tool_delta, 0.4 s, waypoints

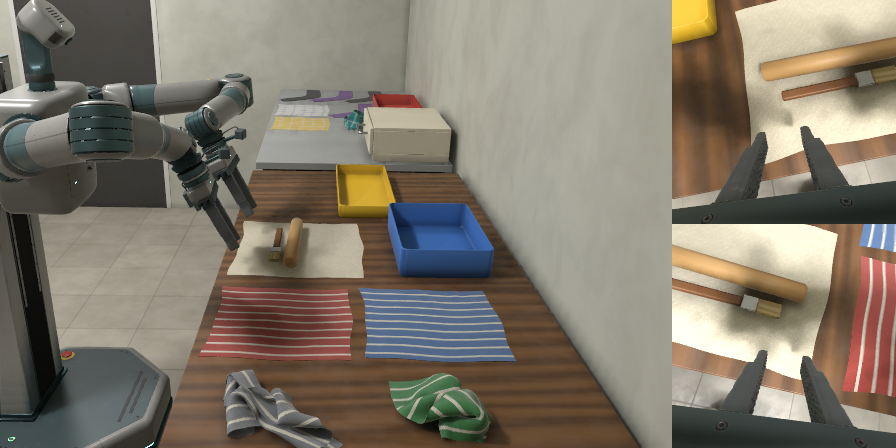R -231 610 1395, 46 89 1, 11 -4 -99, 45. L -221 611 1624, 46 89 0, -4 2 -100, 45. Base. Camera 676, 1 37 93, 100 -2 0

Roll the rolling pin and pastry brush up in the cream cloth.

R497488527499502513500 L487497520501501494500 B500500500
